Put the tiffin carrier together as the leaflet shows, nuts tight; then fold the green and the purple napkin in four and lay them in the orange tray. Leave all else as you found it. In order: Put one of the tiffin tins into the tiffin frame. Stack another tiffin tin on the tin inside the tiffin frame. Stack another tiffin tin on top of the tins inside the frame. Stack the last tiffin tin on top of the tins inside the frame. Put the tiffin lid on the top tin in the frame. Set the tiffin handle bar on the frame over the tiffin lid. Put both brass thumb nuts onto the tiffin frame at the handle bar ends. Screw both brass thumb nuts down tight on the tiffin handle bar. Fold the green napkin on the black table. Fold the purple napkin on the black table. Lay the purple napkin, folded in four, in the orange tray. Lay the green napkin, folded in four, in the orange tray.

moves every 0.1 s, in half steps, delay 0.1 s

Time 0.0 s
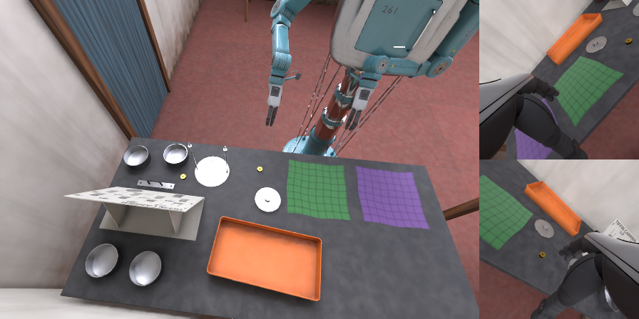C559 R534687428500600500473500404096t515488623i521606624m504606625e545624522 L617681419500600500527500596096t515512623i521394624m504394625e696639457

hold
Lt500501499i500498499
Lt500508497i500491496m500495498
Lt499515492i500485491m500486492
Lt500520487i500479485m500484489
Lt501517487i500485488m500485489
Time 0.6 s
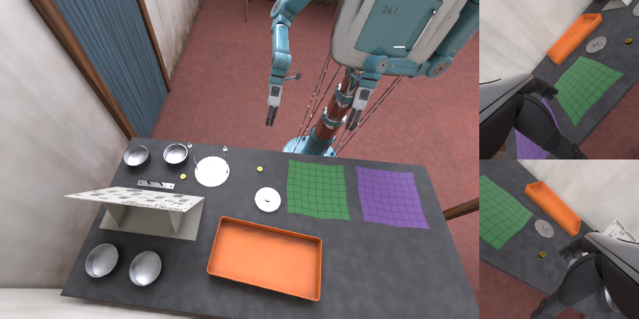C559 R534687428500600500473500404096t515488623i521606624m504606625e545624522 L617681419500600500527500596096t515523618i521384619m504385620e696639457

Lt500509491i500489491m500491492
Lt500504495m500492493
hold
Lm500497498
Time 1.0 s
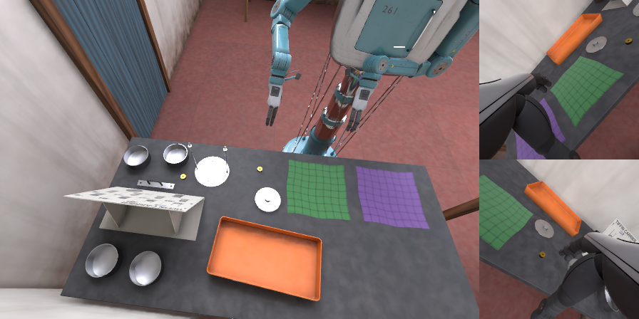C559 R534687428500600500473500404096t515488623i521606624m504606625e545624522 L617681419500600500527500596096t515536607i521370608m504371609e696639457

Rt500499499i500502499 Li500500499
Rt500492497i500509496m500505498
Rt498485492i500519489m500514492
Rt499480487i500521485m500516488
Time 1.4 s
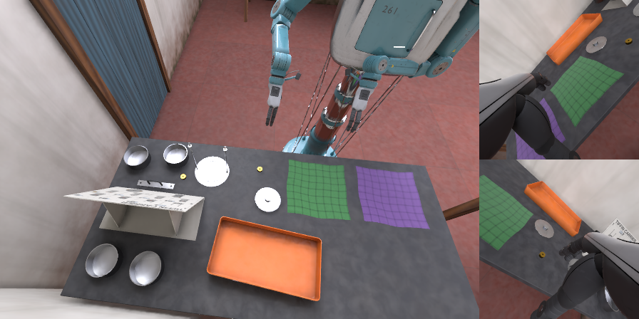C559 R534687428500600500473500404096t515483621i521609623m504609624e545624522 L617681419500600500527500596096t515536606i521370607m504369608e696639457

Rt499484487i500517487m500515488
Rt500491492i500511490m500512490
Rt501495495i500504495
Rt501498497
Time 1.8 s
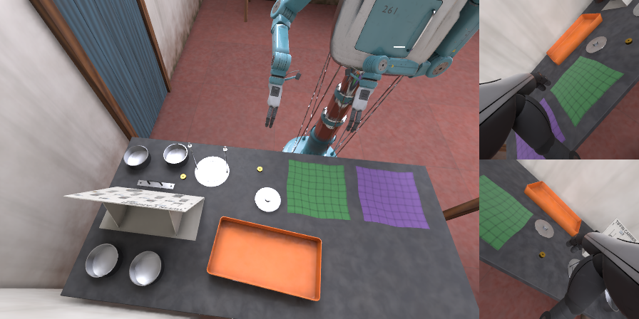C559 R534687428500600500473500404096t514465608i521630608m504628610e545624522 L617681419500600500527500596096t515536606i521370607m504369608e696639457

hold
Le504498475
Le509492436
L500500500e508484411
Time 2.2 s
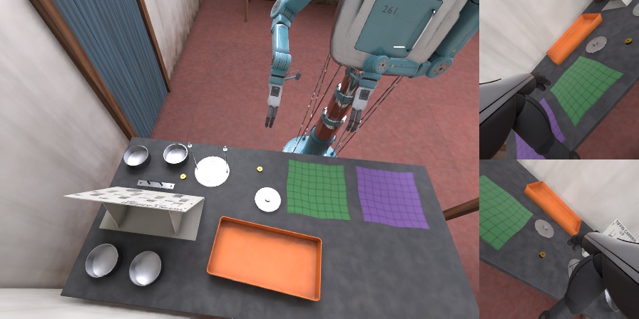C559 R534687428500600500473500404096t515464606i521629607m504630608e545624522 L617681419500600500527500596096t515536606i521370607m504369608e697639451

Le503476404
Le496468406
Le490462411
Le483458417
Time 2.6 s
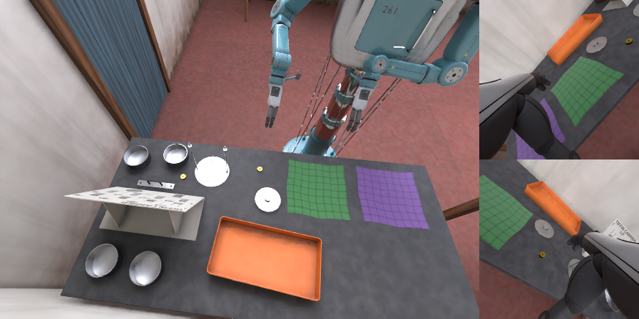C559 R534687428500600500473500404096t515464606i521629607m504630608e545624522 L617681419500600499527501596096t515536606i521370607m504369608e697632432

Le477454419
Le470450424
Le464444432
Le459440438
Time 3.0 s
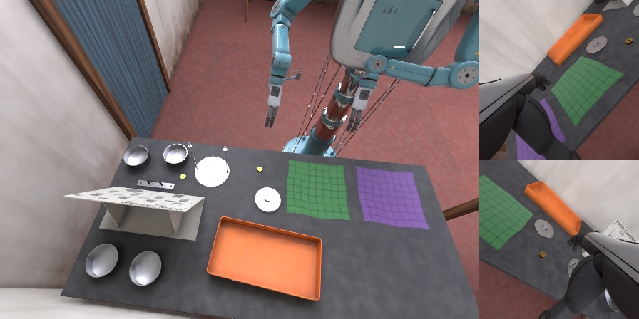C559 R534687428500600500473500404096t515464606i521629607m504630608e545624522 L617681419500600499527501596096t515536606i521370607m504369608e691622415

Le454436445
Le449434451
Le443430459
Le440428466
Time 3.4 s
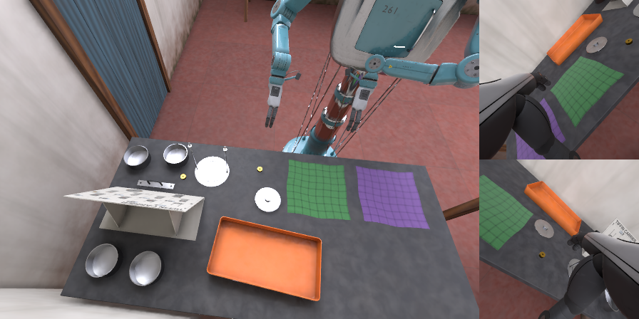C559 R534687428500600500473500404096t515464606i521629607m504630608e545624522 L617681419500600500527501596096t515536606i521370607m504369608e684611407

Le436426476
Le449442488
hold
L500500500
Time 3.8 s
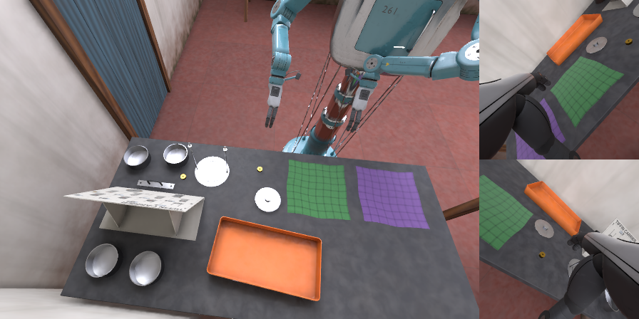C559 R534687428500600500473500404096t515464606i521629607m504630608e545624522 L617681419500600500527500596096t515536606i521370607m504369608e671596401

hold
hold
hold
Re473484499
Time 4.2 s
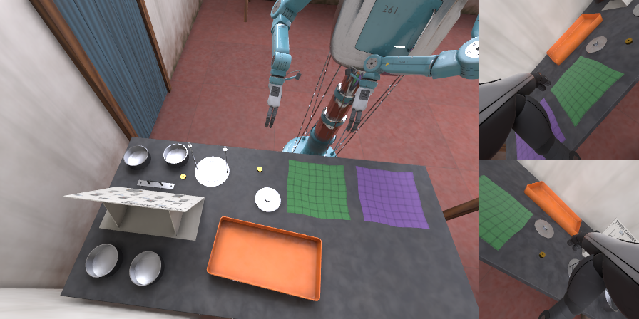C559 R534687428500600500473500404096t515464606i521629607m504630608e545624522 L617681419500600500527500596096t515536606i521370607m504369608e671597401

Re444464494
Re433454489
Re437452484
R500500500e440452479
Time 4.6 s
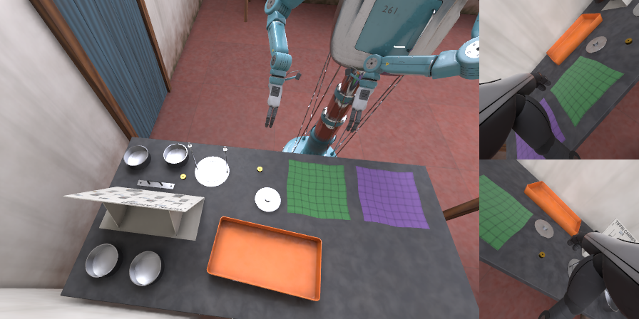C559 R534687428500600500473500404096t515464606i521629607m504630608e533616520 L617681419500600500527500596096t515536606i521370607m504369608e671597401

Re446454476
Re452456473
Re459458471
Re463460469
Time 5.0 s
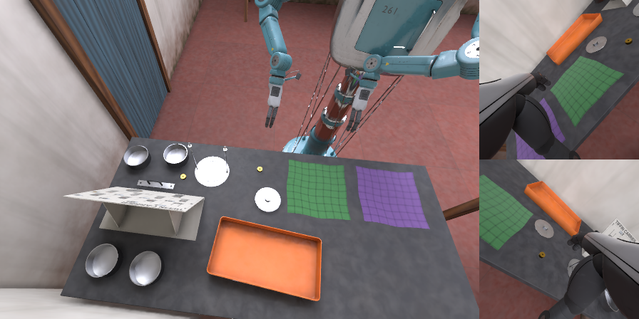C559 R534687428500600500473500404096t515464606i521629607m504630608e522606514 L617681419500600500527500596096t515536606i521370607m504369608e671597401

Re468464470
Re479474479
hold
hold
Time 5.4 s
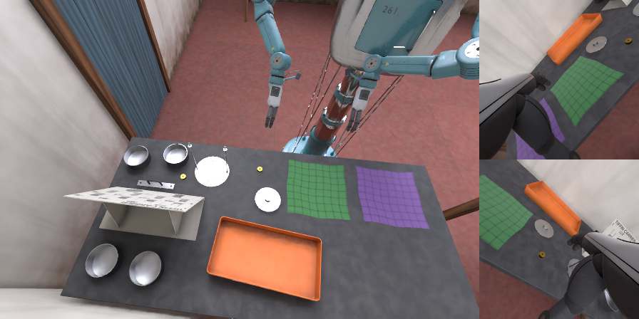C559 R534687428500600500473500404096t515464606i521629607m504630608e518601509 L617681419500600500527500596096t515536606i521370607m504369608e671597401

R500500500
hold
R500498497 L500498497
R500482490500498500500 L502486484500502500500
R500462477500494500500 L508472466500504500500e537488478
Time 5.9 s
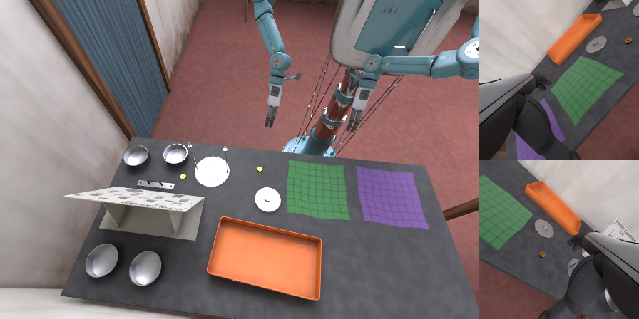C559 R534687427500600500473500404096t515464606i521629607m504630608e518600509 L617681418500600500527500596096t515536606i521370607m504369608e672596400

R499440462500492500500 L513458447500506500500e568492471
R498424450500490500500 L517448432500508500500e584492469
R499412446500488500500 L518440421500510500500e590484471
R498408443500486500500 L519436416500512500500e582466472
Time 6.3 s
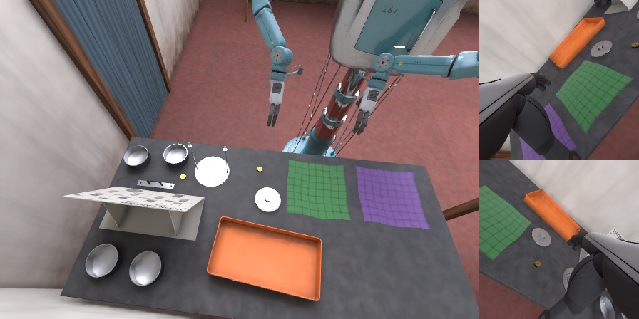C559 R534675420500600500479500402096t515464606i521629607m504630608e515596506 L620673408500600500531500595096t515536606i521370607m504369608e683594396

R497406442500486500500 L518434415500512500500e566444473
R498406440500486500500 L519434416500510500500e557434476
R500406442500486500500 L519434416500510500500e555432482
R500406442500486500500 L519434416500510500500e553434487
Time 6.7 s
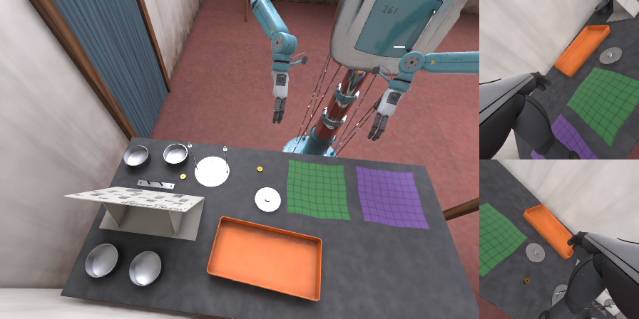C559 R534653406500600500490500400096t515464606i521629607m504630608e511590497 L625657388500600500540500592096t515536606i521370607m504369608e702580390

R498406440500488500500 L518432415500510500500e549438492
R497408442500488500500 L518434415500510500500e541442496
R497416448500488500500 L519434416500512500500e540448501
R500426454500490500500 L519434416500512500500e533452503
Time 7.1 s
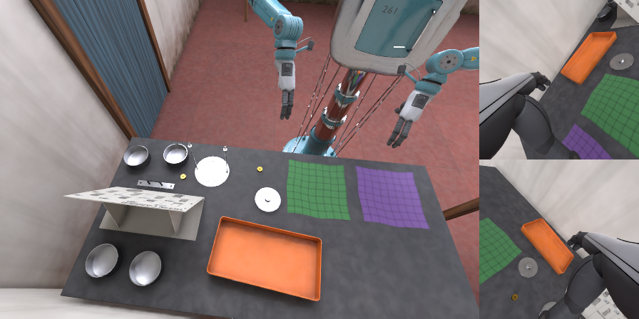C559 R534633394500600500500500400096t515464606i521629607m504630608e512589486 L629643370500600500547500588096t515536606i521370607m504369608e711568389

R501444466500492500500 L519434416499510502500e528454504
R498462476498494499500e502498481 L519434416499510502500e521456506
R497480488e502498484 L519432416500510500500
R499494494500500500500e500498493 L519434416500510500500
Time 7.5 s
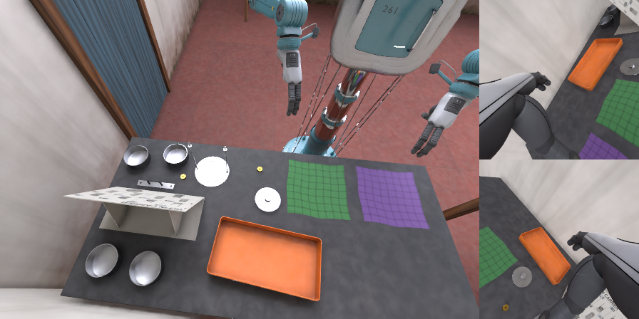C559 R534622387500600500505500400096t515464606i521629607m504630608e513588480 L634629352500600500554500584096t515536606i521370607m504369608e716558390

R500500500 L518432415500512500500
L520434415498512499500
L519434416498510499500
L518436418500510500500
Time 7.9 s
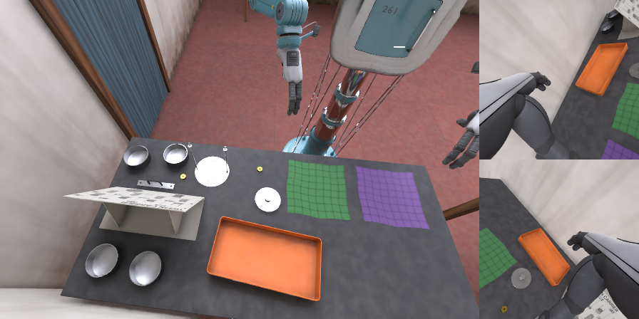C559 R534622387500600500505500400096t515464606i521629607m504630608e513587480 L638614334500600500561500580096t515536606i521370607m504369608e714554390

L515442425500510500500
L514450435498510499500
L512462451498508499500
R500500500 L508474466
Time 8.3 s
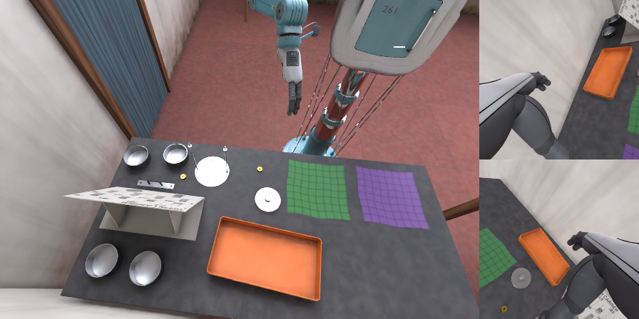C559 R534622387500600500505500400096t515464606i521629607m504630608e513587480 L642602319500600501566500575096t515536606i521370607m504369608e706554389

L505486481
hold
hold
hold
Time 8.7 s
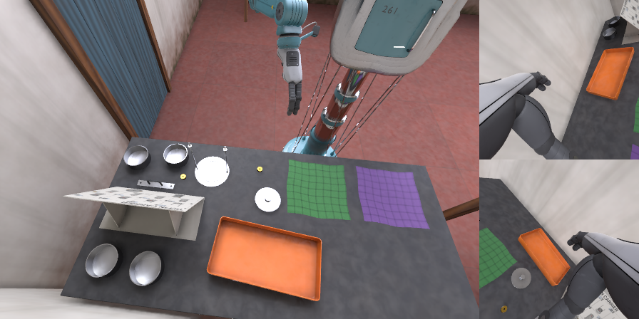C559 R534622387500600500505500400096t515464606i521629607m504630608e513587480 L643599316500600500567500574096t515536606i521370607m504369608e704554389

B500499500
B500495501
B500488502
L497500500500502500500 B500481502
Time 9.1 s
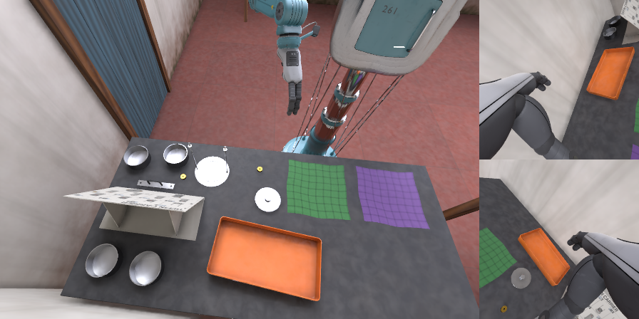C559 R533622387500600500505500400096t515464606i521629607m504630608e510587480 L642600316500600500567500575096t515536606i521370607m504369608e702554390

B500475503
L493500502500500500500 B500469504
B501463505
L500500500 B501458506
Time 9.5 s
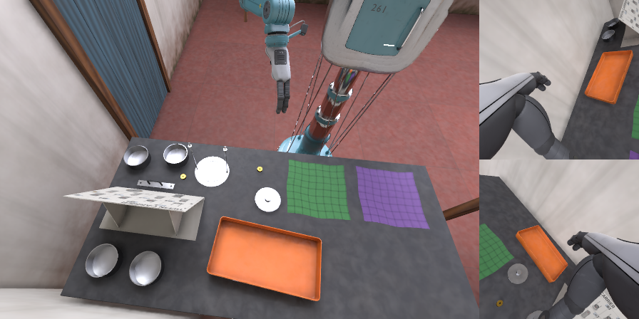C559 R524622389500600500506500400096t515464606i521629607m504630608e502587481 L633600319500600500566500575096t515536606i521370607m504369608e694554393

B501453506
B500449507
B500444507
B501440508
